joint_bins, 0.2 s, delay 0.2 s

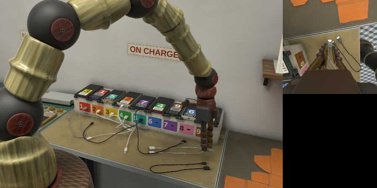R joints 43 30 34 74 -10 39 70, 496 -465 73, -3 -11 -99, -96 27 0, 15. Torso joints 268. Base. Camera -448 -409 682, 89 20 -40, 23 -97 3

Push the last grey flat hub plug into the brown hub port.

137 135 123 119 131 133 121 0 128 128 128 128
